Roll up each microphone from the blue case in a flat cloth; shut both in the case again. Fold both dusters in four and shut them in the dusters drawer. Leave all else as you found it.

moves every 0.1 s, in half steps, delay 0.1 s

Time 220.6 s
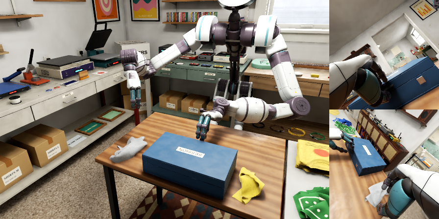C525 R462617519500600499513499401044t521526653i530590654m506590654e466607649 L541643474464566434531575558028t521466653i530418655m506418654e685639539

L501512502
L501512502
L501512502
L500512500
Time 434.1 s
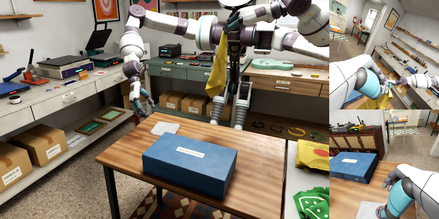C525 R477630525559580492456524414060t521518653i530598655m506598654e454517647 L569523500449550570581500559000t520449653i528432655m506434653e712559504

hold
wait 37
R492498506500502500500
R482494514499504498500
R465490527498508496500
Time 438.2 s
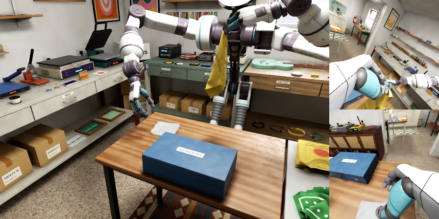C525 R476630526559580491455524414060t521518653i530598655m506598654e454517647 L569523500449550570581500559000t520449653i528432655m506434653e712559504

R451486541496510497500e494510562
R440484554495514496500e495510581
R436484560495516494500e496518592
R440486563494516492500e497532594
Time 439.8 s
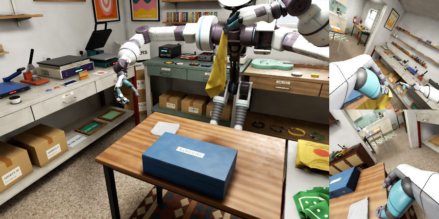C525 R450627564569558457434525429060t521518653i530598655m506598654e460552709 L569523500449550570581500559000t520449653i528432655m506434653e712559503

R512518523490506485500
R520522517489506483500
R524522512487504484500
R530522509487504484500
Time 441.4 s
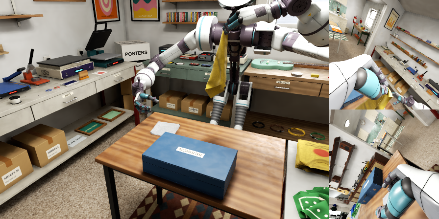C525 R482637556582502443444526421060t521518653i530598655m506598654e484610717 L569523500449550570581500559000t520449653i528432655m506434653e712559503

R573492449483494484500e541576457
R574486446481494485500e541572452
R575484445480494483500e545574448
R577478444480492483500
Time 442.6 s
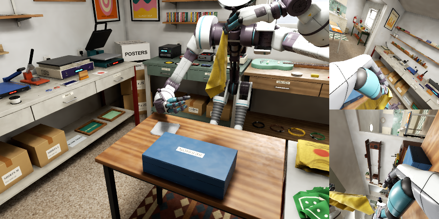C525 R529617525584457467465504407060t521518653i530598655m506598654e512650681 L569523500450550570581500559000t520449653i528432655m506434653e712559503

R529478483493496495500
R514490493496498497500
hold
hold
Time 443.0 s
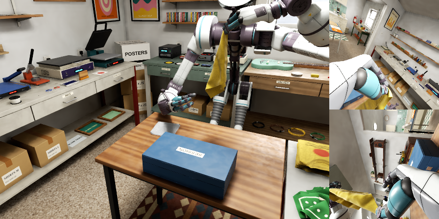C525 R534613522583453471467500406060t521518653i530598655m506598654e517654674 L569523500449550570581500559000t520449653i528432655m506434653e712559503

hold
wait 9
R504500498502498499500
R506500495504494498500
R515498490508488498500
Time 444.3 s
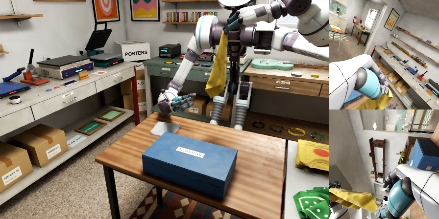C525 R535613522583453471468501405060t521518653i530598655m506598654e516654674 L569523500449550570581500559000t520449653i528432655m506434653e712559504

R519496485512484496500
R527494482513480495500
R532496479516476496500
R534496478518474495500
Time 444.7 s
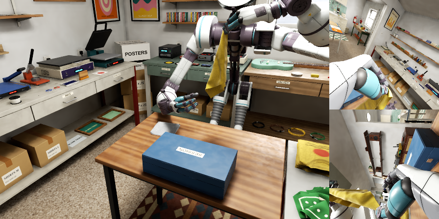C525 R539612519585452478480509403060t521518653i530598655m506598654e510650671 L569523500449550570581500559000t520449653i528432655m506434653e712559503

R532494479518476495500e441464465
R534492483516478496500
R536488483512482498500
R543484487509488500500
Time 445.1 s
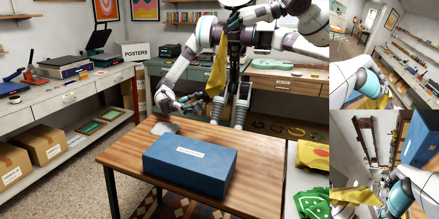C525 R546611516586451487497521402060t521518653i530598655m506598654e499644664 L569523500449550570581500559000t520449653i528432655m506434653e712559503

R544480489504494500500
R541478492503496501500
R536480495
R526484498
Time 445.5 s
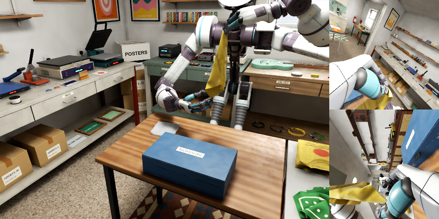C525 R555607514587451489502524403060t521518653i530598655m506598654e497642659 L569523500449550570581500559000t520449653i528432655m506434653e712559503

R517492498
R509496500
hold
hold
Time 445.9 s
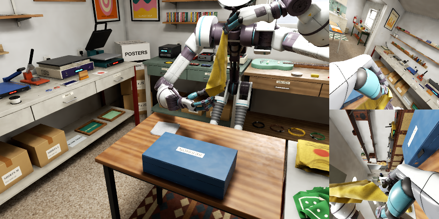C525 R558605514587452489502524403060t521518653i530598655m506598654e497642658 L569523500449550570581500559000t520449653i528432655m506434653e712559503

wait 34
R499498498t500506500i500497500m500497500
R497496499t500508500i500495500m500495500
R497496499i500495500
R497496499t500505500i500495500m500495500
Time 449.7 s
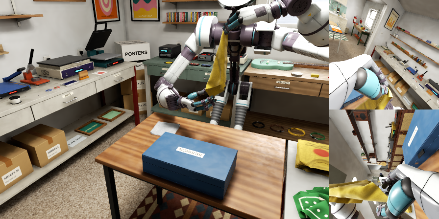C525 R558605513587452489501524403050t521524653i530594655m506594654e496642658 L569523500449550570581500559000t520449653i528432655m506434653e712559503

Rt500504500i500495500m500495500
Rt500504500i500495500m500495500
Rt500504500i500494500m500495500
Rt500504500i500494500m500495500
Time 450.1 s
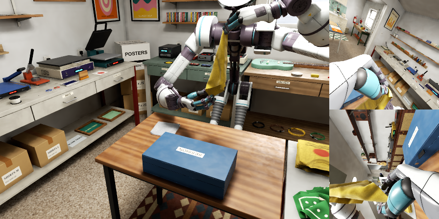C525 R557605513587452489501524403039t521529654i530588655m506588654e496642657 L569523500449550570581500559000t520449653i528432655m506434653e712559503

Rt500504500i500494500m500495500
Rt500505500i500494500m500495500
Rt500505500i500494500m500495500
Rt500505500i500494500m500495500
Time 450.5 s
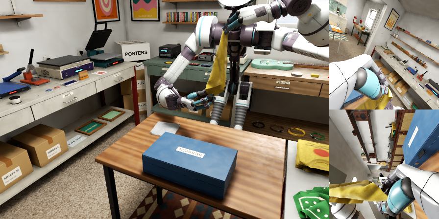C525 R557605513587452489501524403026t522534654i530580655m506582654e496642657 L569523500449550570581500559000t520449653i528432655m506434653e712559503

Rt500505500i500494500m500495500
Rt500505500i500494500m500495500
Rt500505500i500494500m500495500
Rt500505500i500494500m500495500
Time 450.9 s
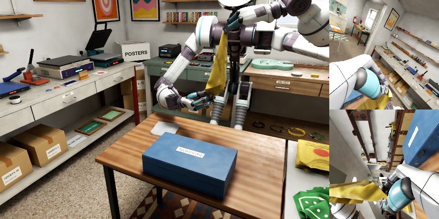C525 R557605513587452489501524403013t522540654i530573655m506575654e496642657 L569523500449550570581500559000t520449653i528432655m506434653e712559503

Rt500506500i500494500m500495500
Rt500506499i500494499m500495500
Rt500506499m500495500
Rt499505500i500495500m500495500
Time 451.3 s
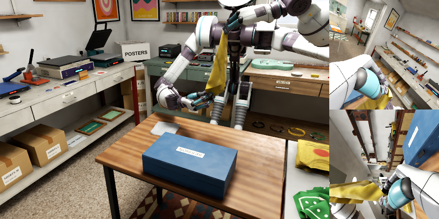C525 R557605513587452489501524403000t522547653i530566655m506569654e496642657 L569523500449550570581500559000t520449653i528432655m506434653e712559503

Ri500495499m500495500
Rt500506500m500495500
Ri500497499m500499500
Rt502513496i499491497m500497498
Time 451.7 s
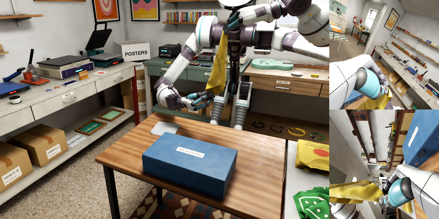C525 R557605513587452489501524403000t520548655i530565655m506564655e496642657 L569523500449550570581500559000t520449653i528432655m506434653e712559503

Rt503522492i499485495m501494497
Rt504528489i499480492m501492496
Ri499481492
Rm500492496
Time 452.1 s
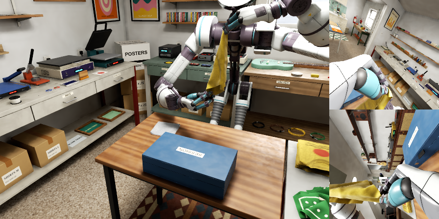C525 R557605513587452489501524403000t520550654i535562655m506564655e496642657 L569523500449550570581500559000t520449653i528432655m506434653e712559503

Ri493485494
hold
hold
hold
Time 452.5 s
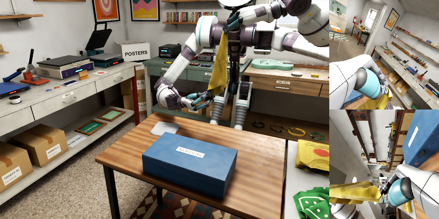C525 R557605513587452489501524403000t519551654i533562655m505564654e496642657 L569523500449550570581500559000t520449653i528432655m506434653e712559503

Ri495483493
hold
hold
hold
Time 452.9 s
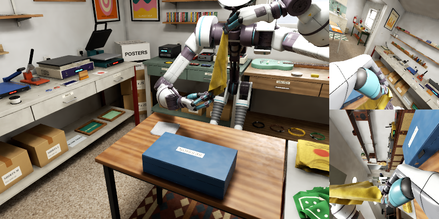C525 R557605513587452489501524403000t515550654i525563655m505565655e496642657 L569523500449550570581500559000t520449653i528432655m506434653e712559503

hold
hold
hold
hold
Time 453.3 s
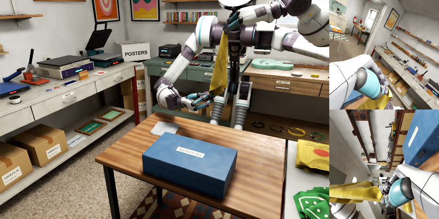C525 R557605513587452489501524403000t516550654i526563655m505565655e496642657 L569523500449550570581500559000t520449653i528432655m506434653e712559503

hold
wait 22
R497498499499500503500 L504504498498502501500
R496492500497498506500 L509508495
R492484497493494513500 L517518489496504500500
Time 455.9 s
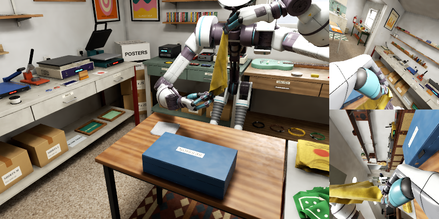C525 R557605513587452489501524403000t516550654i526563655m505565655e496641657 L569523500450551570581500558000t520449653i528432655m506434653e712559504

R489478497489492517500e469472475 L525526483492508497500
R487472496487490523500e462464470 L531534477489510497500
R485468497486488525500 L535536475489510497500
R482466496485488528500 L537538476487510497500
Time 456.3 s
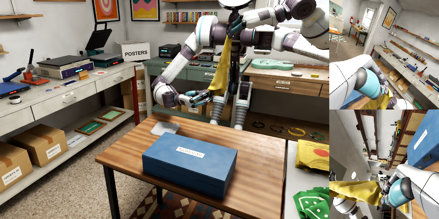C525 R555601513592461496504518402000t516550654i526563655m505565655e491637653 L573528497453554570584502555000t520449653i528432655m506434653e715561505

R482466496483488529500 L537538476487510497500
R485466497483486529500 L536538474487512497500e515502508
R485466497485486528500m502490495 L535540475488512495500e515502508
R485466497485488528500 L532542479487512496500
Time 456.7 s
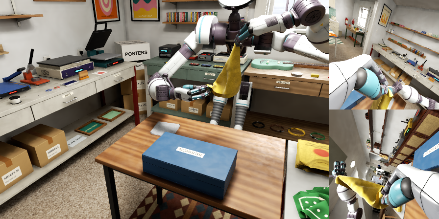C525 R552595513598480508510508401000t516550653i526563655m505565655e484629646 L581536492459561568587505548000t520449653i528432655m506434653e718563507

R485464497485488528500 L525544483487510496500
R487466496485488528500 L522546486487510496500
R488464495483488529500 L522544486487512496500
R492466493484488531500 L521546485487512496500
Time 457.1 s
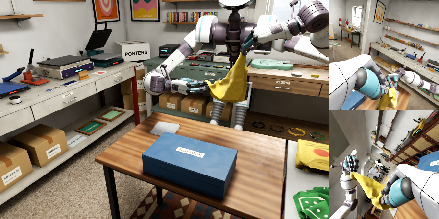C525 R549589513599500517517501401000t516550654i526563655m506565655e478621639 L587545488465568565591507541000t520449653i528432655m506434653e720565508

R495466491486486530500 L519546485487512496500
R497468490485486528500 L519548485487510496500
R499468489485488528500e483452455 L519548488487512496500
R501466488483488529500e483450455 L515548490487512496500
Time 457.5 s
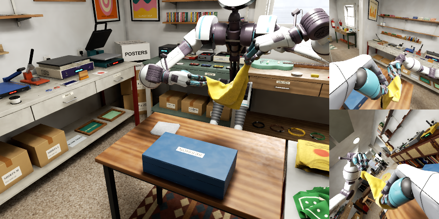C525 R548584511595521525527495404000t516550654i526563655m506565655e474612630 L591555485472575560594508533000t520449653i528432655m506434653e721567509

R503466487483488529500e487450453 L512550492487512496500
R506470486485488528500e492456450 L512552492487512496500
R507470483485488528500e493454452 L510550493485512497500
R509470482485488528500 L508552494485512497500
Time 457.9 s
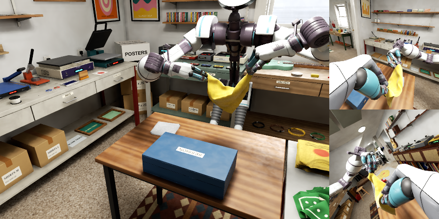C525 R548578509586542529536490407000t516550654i526563655m506565655e471603621 L594565483479581555597508525000t520449653i528432655m506434653e722570510

R513468482483488529500 L507554496485512497500
R516470483483488529500 L505554497487510496500e505508504
R517472480485488528500 L504554498487510496500e504506503
R519472479485488528500 L502556499485512497500e502510504
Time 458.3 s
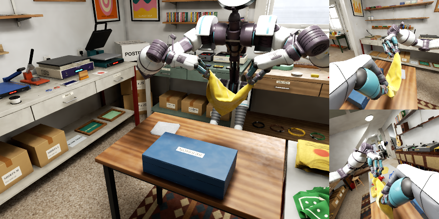C525 R550573505574560530546488412000t516550654i526563655m506565655e471594611 L596577482485586548598508516000t520449653i528432655m506434653e722572511

R519472479485488528500 L498558501485512497500e496514502
R519470479483486529500 L496558502485512497500e496514502
R520474478483486529500 L495558503487512496500e494516501
R520474478483488529500 L495560503485512497500e494516501
